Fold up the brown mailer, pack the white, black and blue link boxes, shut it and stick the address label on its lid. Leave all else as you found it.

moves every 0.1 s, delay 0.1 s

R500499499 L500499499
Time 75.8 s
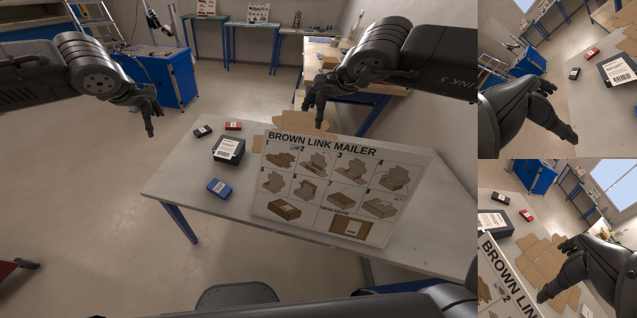C548 R550562352500600500492500600081t513490603i518589604m503590605r489590602l476588586e611522279 L440566347500600500508500400081t513510603i518411604m503410605r489410602l476412586e387522270

R500498499 L500498499
R500494499e499495501 L500494499e501495501
R500489499e499489501 L500489499e501489501
R500482498e500482501 L500482498e500482501
R500476498e500476501 L500477498e500477501
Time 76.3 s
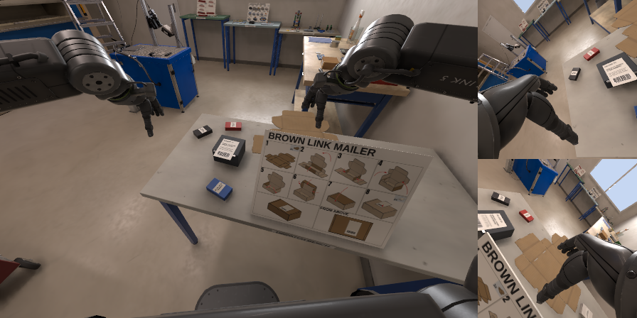C548 R550561352500600500492500600081t513490603i518589604m503590605r489590602l476588586e611521279 L440565347500600500508500400081t513510603i518411604m503410605r489410602l476412586e387521270

R500471498e499473501 L500471498e500473501
R500466499e498471501 L500466499e501471501
R500467499e498471501 L500467499e501471501
R500468499e499471501 L500468499e501471501
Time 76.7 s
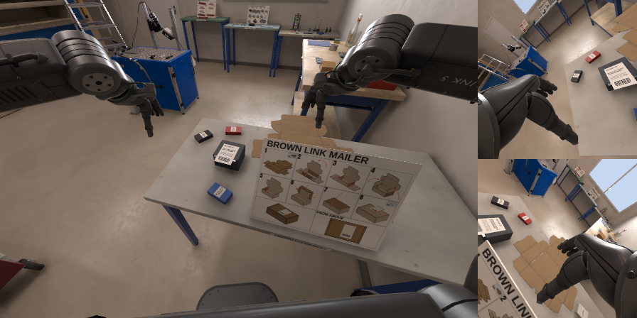C548 R550561352500600500492500600081t513490603i518589604m503590605r489590602l476588586e611522279 L440565347500600500508500400081t513510603i518411604m503410605r489410602l476412586e387522270

R500470499e499471501 L500470499e501472501
R500472499e499472501 L500472499e501473501
R500472499e499473501 L500473499e501474501
R500474499e499474501 L500474499e501474501
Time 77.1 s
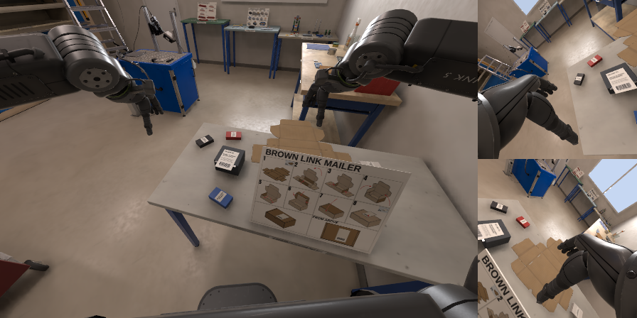C548 R550560352500600500492500600081t513490603i518589604m503590605r489590602l476588586e610521279 L440564347500600500508500400081t513510603i518411604m503410605r489410602l476412586e387522270

R500474499e499475501 L500474499e501474501
R500475498e499475501 L500475499e500475501
R500475498e500475501 L500475498e500475501
R500474498e499474501 L500473498e500474501
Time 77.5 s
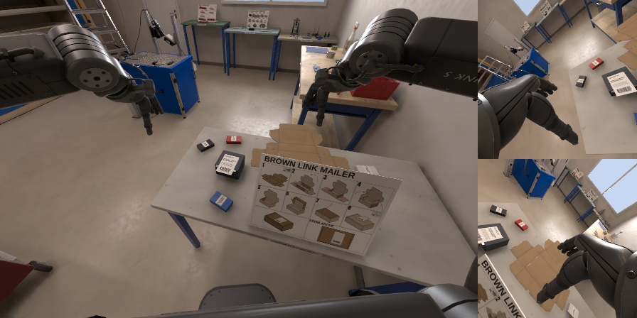C548 R550560352500600500492500600081t513490603i518589604m503590605r489590602l476588586e610521279 L440564347500600500508500400081t513510603i518411604m503410605r489410602l476412586e387521270

R500474499e499474502 L500474498e500474501
R500473499e499473502 L500473499e501474501
R500473499e499473502 L500473499e501474501
R500473499e499473501 L500473499e501474501
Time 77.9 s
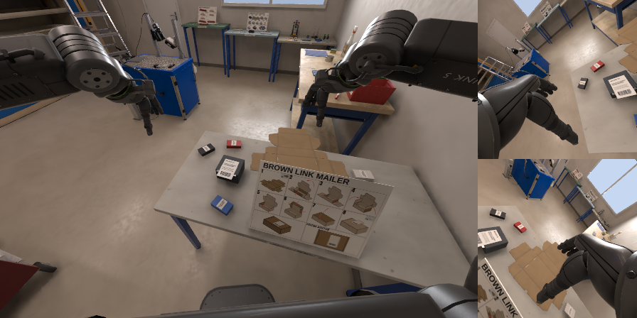C548 R550560352500600500492500600081t513490603i518589604m503590605r489590602l476588586e611521279 L440564347500600500508500400081t513510603i518411604m503410605r489410602l476412586e387522270

R500474499e499474501 L500474499e500474501
R500474498e499474501 L500474499e500474501
R499473498e499474502 L500473499e500474501
R500473498e499473501 L500473498e500474501
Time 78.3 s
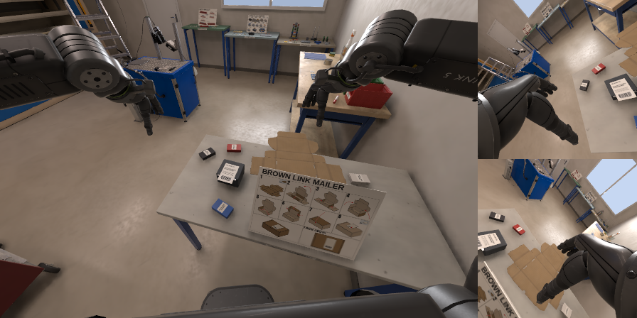C548 R551560352500600500492500600081t513490603i518589604m503590605r489590602l476588586e610520279 L440564347500600500508500400081t513510603i518411604m503410605r489410602l476412586e387520270

R500473499e499473502 L500474498e500474501
R500476499e500474502 L500477498e500474501
R500481499e500478502 L500482499e500478502
R500488498e500485502 L500488499e501486502
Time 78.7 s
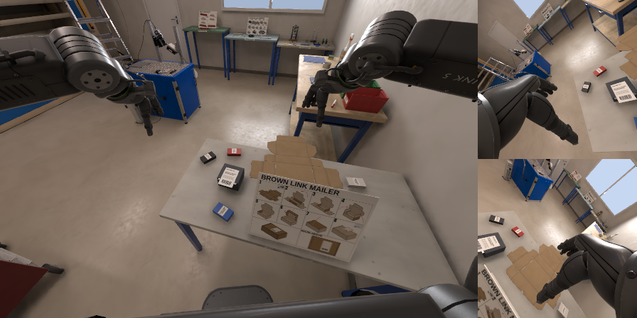C548 R550560352500600500492500600081t513490603i518589604m503590605r489590602l476588586e611521279 L440564347500600500508500400081t513510603i518411604m503410605r489410602l476412586e387522270

Le501492501
hold
R500499499
hold
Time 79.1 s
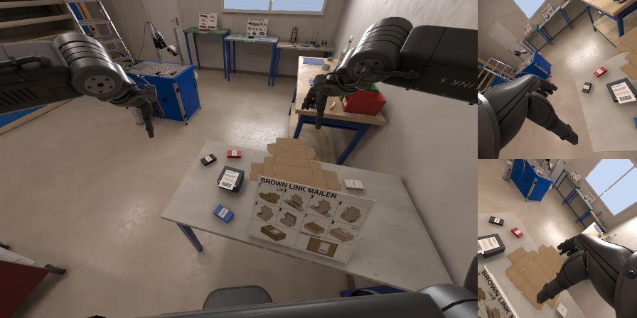C548 R550562352500600500492500600081t513490603i518589604m503590605r489590602l476588586e611522279 L440566347500600500508500400081t513510603i518411604m503410605r489410602l476412586e387522270

hold
hold
B497497492
B490491477
B482484458
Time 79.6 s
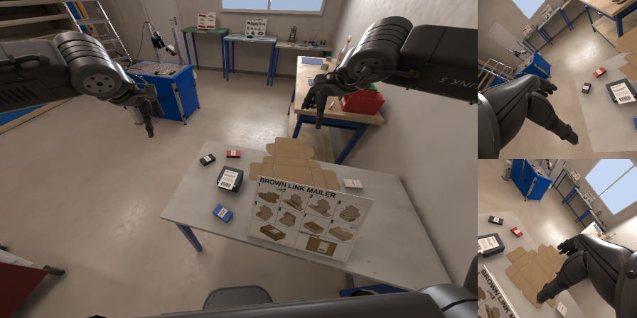C548 R551562352500600500492500600081t513490603i518589604m503590605r489590602l476588586e611522280 L440566347500600500508500400081t513510603i518411604m503410605r489410602l476412586e387522269

B476478444
B471475434
B469474431
B470475433
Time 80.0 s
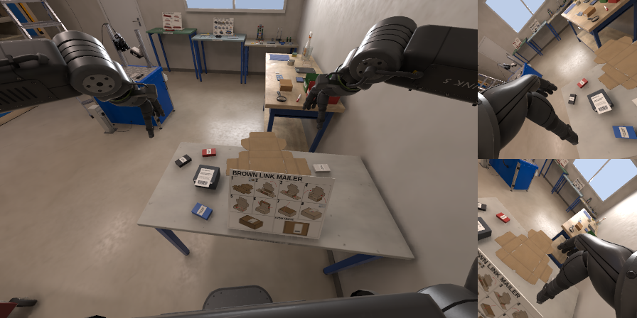C548 R551562351500600500492500600081t513490603i518589604m503590605r489590602l476588586e612522277 L441566346500600500508500400081t513510603i518411604m503410605r489410602l476412586e388522269

B475477441
B480482453
B487489470
hold
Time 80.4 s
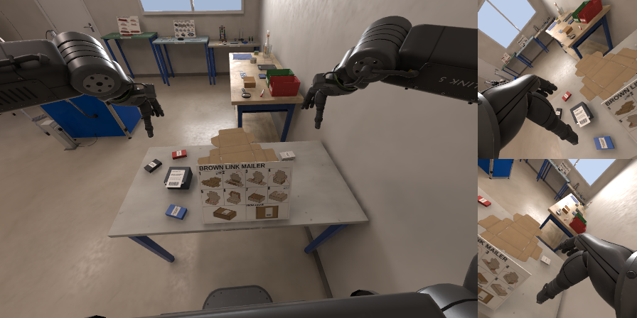C547 R550562352500600500492500600081t513490603i518589604m503590605r489590602l476588586e608522282 L439565348500600500508500400081t513510603i518411604m503410605r489410602l476412586e384522270

hold
hold
hold
hold
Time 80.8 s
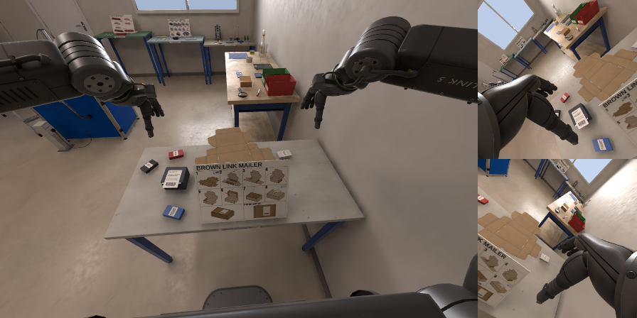C548 R550562352500600500492500600081t513490603i518589604m503590605r489590602l476588586e611522279 L440566347500600500508499400081t513510603i518411604m503410605r489410602l476412586e388522270

hold
hold
hold
L498500500
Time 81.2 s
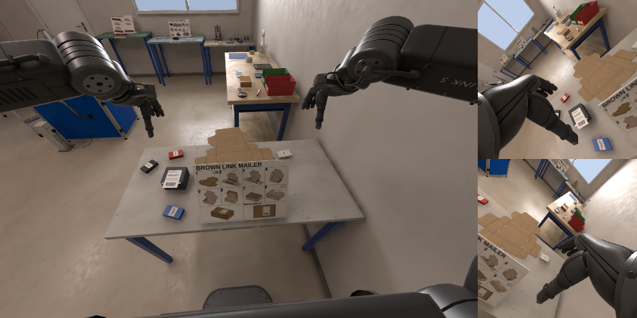C548 R550562352500600500492500600081t513490603i518589604m503590605r489590602l476588586e610522279 L440565347500600500508500400081t513510603i518411604m503410605r489410602l476412586e386522270

hold
hold
hold
hold
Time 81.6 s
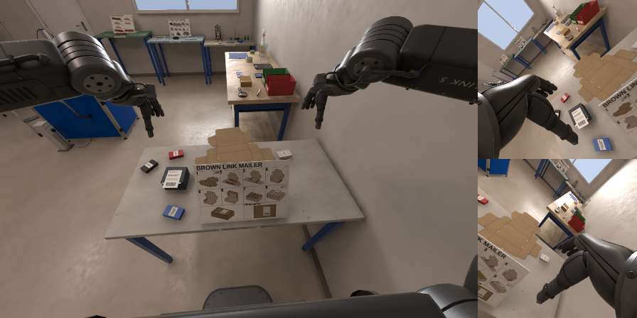C548 R550562352500600500492500600081t513490603i518589604m503590605r489590602l476588586e611522279 L440566347500600500508500400081t513510603i518411604m503410605r489410602l476412586e387522270

hold
R499502499500501502500
R495506499498503505500
R491513499496506510500
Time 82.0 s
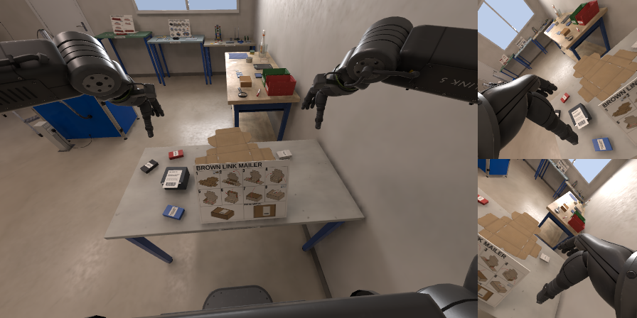C548 R550562352499600500493500600081t513490603i518589604m503590605r489590602l476588586e611522279 L440566347500600500508500400081t513510603i518411604m503410605r489410602l476412586e387522270

R487519498494509516500
R483526497492513522500e503519508
R480532496489518527500e505525508
R477537495486523532500e505529509
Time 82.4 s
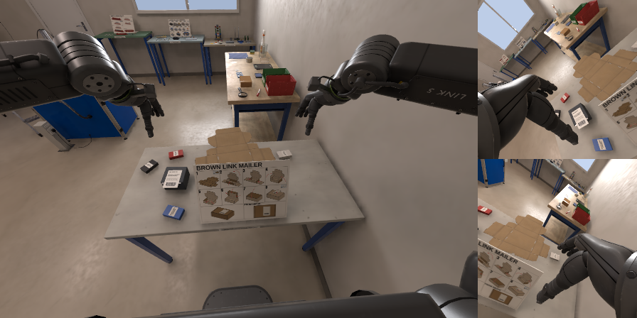C548 R545569351480598493503507600081t513490603i518589604m503590605r489590602l476588586e611525281 L440566347500600500508500400081t513510603i518411604m503410605r489410602l476412586e387522270

R475541494482528537500e506532507
R475543492477533541500e507536505
R477545490472538543500e508539502
R480546489468543545500e509541498
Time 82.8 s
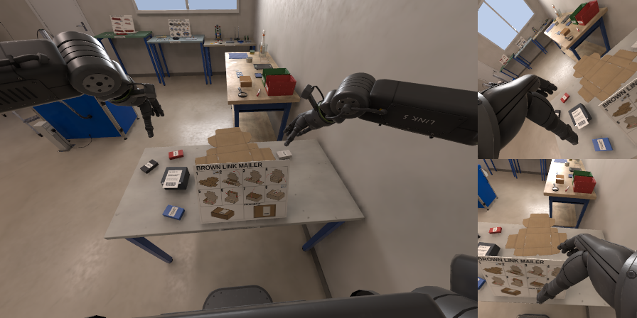C548 R537580350445583487523530593081t513490603i518589604m503590605r489590602l476588586e613535283 L440566347500600500508500400081t513510603i518411604m503410605r489410602l476412586e387522270

R484547488463548546500e510543494
R490549486458552547500e510543489 Le501499501
R497550485453556547500e511543483
R505552483448558547500e511539479
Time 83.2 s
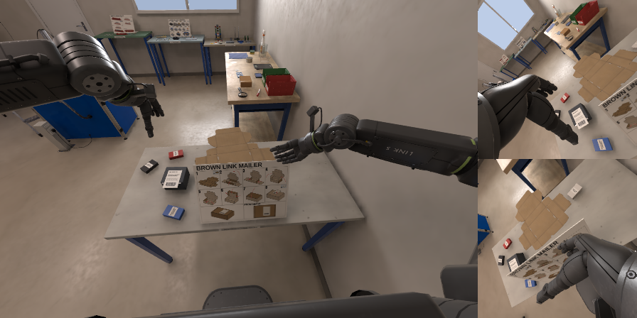C548 R530594347408540502535577554081t513490603i518589604m503590605r489590602l476588586e616549281 L440566347500600500508500400081t513510603i518411604m503410605r489410602l476412586e387522270

R513554480444560546500e511535475
R520556477442562545500e511529472
R525558472440562543500e511526469
R529557467439562541500e510520468
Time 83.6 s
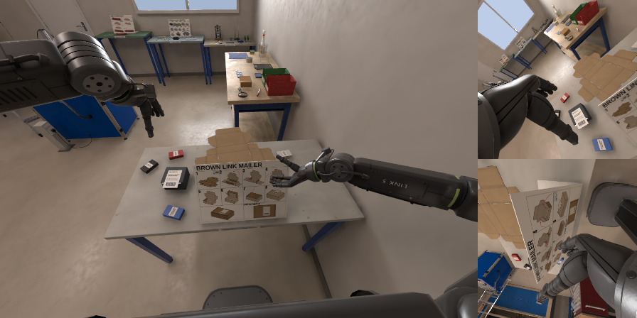C548 R533611343415507552498598482081t513490603i518589604m503590605r489590602l476588586e620561274 L440566347500600500508500400081t513510603i518411604m503410605r489410602l476412586e387522270

R532556461438561540500e510514467
R534554457440561539500e509508468
R535551453442559538500e508504469
R534546450445558536500
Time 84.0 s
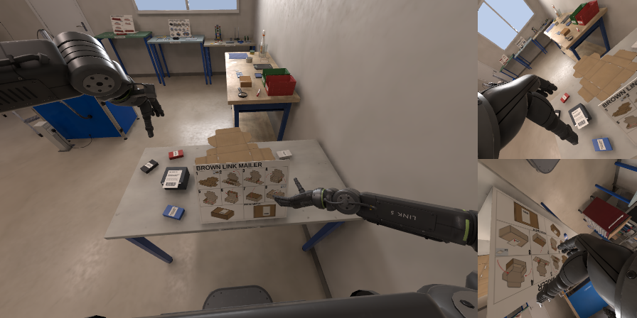C548 R546633331467535588425546453081t513490603i518589604m503590605r489590602l476588586e624566263 L440566347500600500508500400081t513510603i518411604m503410605r489410602l476412586e387522270

R533540450449555534500
R531534450453553532500
R528528452458550530500
R525523455463546528500
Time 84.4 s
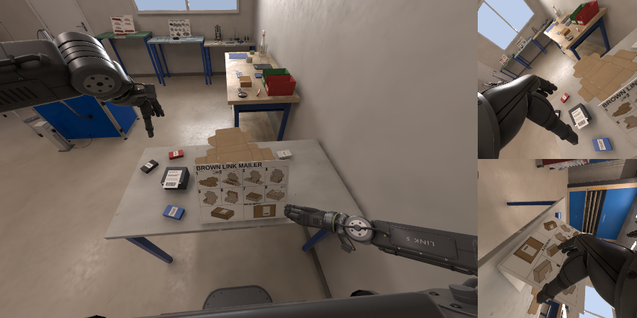C548 R557646317495571570400499493081t513490603i518589604m503590605r489590602l476588586e626566254 L440566347500600500508500400081t513510603i518411604m503410605r489410602l476412586e387522270

R522518459467543525500
R520515463472539522500
R518511468476535519500
R515508473480530516500
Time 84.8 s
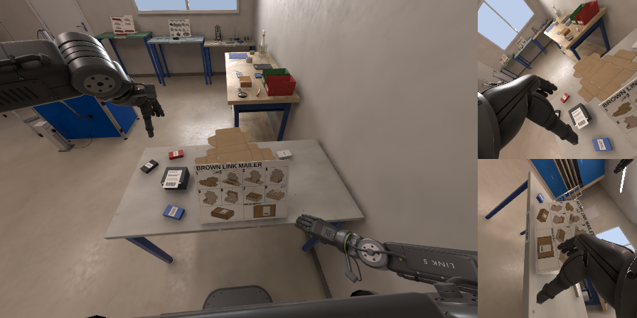C548 R565654301497594535418478553081t513490603i518589604m503590605r489590602l476588586e627561250 L440566347500600500508500400081t513510603i518411604m503410605r489410602l476412586e387522270

R512505478484524513500
R509503483488519510500
R506502487492514507500
R504501492
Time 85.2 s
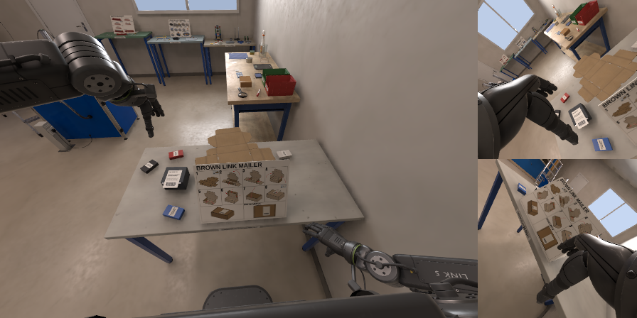C548 R569656293490598519439479577081t513490603i518589604m503590605r489590602l476588586e628558249 L440566347500600500508500400081t513510603i518411604m503410605r489410602l476412586e387522270

R502500496498504502500
R501500498
hold
hold
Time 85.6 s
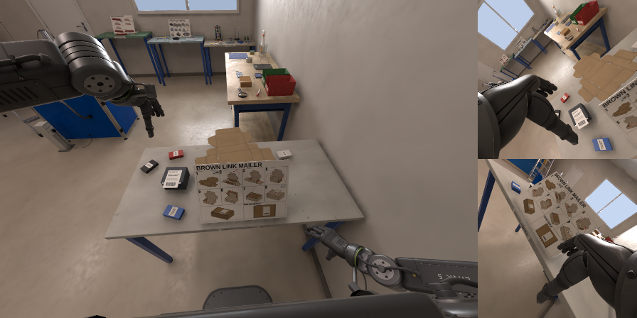C548 R570657292488598517444479580081t513490603i518589604m503590605r489590602l476588586e628558248 L440566347500600500508500400081t513510603i518411604m503410605r489410602l476412586e387522270

hold
hold
hold
R499499498
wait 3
L512508502501500498500r500503500l500502501
L525516505501500496500t500491502i500504501m500503500r500505500l500503502
L536523508501500494500t500498501i500502501m500502500r500502500l500501501
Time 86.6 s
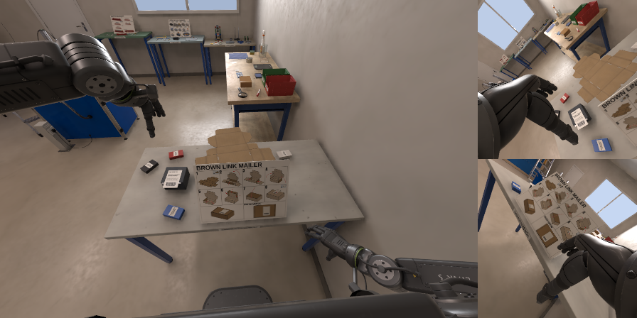C548 R570657292488598517444479580081t513490603i518589604m503590605r489590602l476588586e628558249 L441567348501600500508500400081t513510603i518411604m503411605r490412602l476413586e387522271

L540524509502500493500t500496501i500506501m500505500r500505500l500502501
L540525509502500492500t500498500m500505500l500503502e518504524
L539525509502501492500t500495500i500505500m500505500r500505500l500504502
L539525508502501492500i500504500m500505500r500504500l500503501
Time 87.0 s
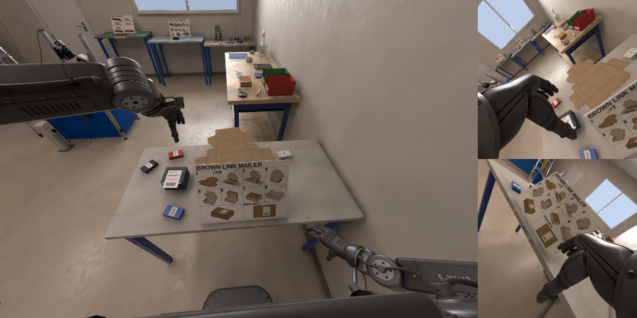C548 R570657292488598517444479580081t513490603i518589604m503590605r489590602l476588586e628558248 L454575351508600502508501400075t513504605i518418606m503416605r490417602l476417588e392523279

L539524508502500493500t500491501i500504500m500503500r500505500l500504502
L539524509502500493500t501475500i500513501m500508500r500504500
L539525509502500493500t500497500i500503500m500504500r500504500l500504502
L539525509502500492500t500501499i500502499m500505500r500504500e524514524
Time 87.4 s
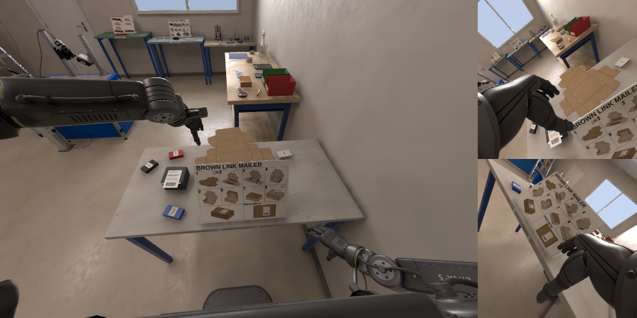C548 R570656292488598517444479580081t513490603i518589604m503590605r489590602l476588586e628558248 L468583355516599503508502400051t513488606i518427606m503423605r490422602l476421590e399526287

L539525509503500492500t500499499i500503499m500505500r500505500l501505501e525514523
L539525509503500492500t500502499i500500499m500502500r500502500l500502501
L538525508503500493500t500498500i500504500m500505500r500505500l500505500
L538525508502500493500t500496500i500504500m500502500
